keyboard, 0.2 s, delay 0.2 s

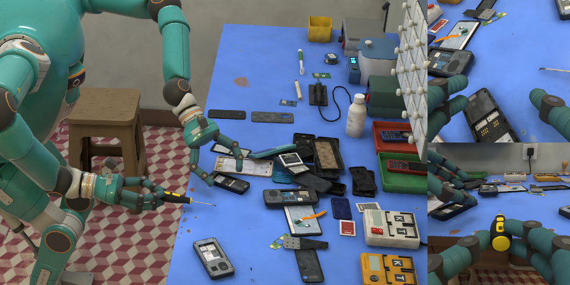R -109 985 1350, 99 13 -1, 0 -2 -100, 12, tips 0 -15 145, 12 13 146, -12 16 146. L 44 969 1420, 50 59 -64, -86 30 -40, 62, tips 0 40 145, 12 -39 146, -12 -39 147. Camera 1784, 1 53 85, 100 -2 0

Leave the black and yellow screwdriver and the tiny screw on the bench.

R> a3 f3 x12 L> a1 f2 s8 e2 l1
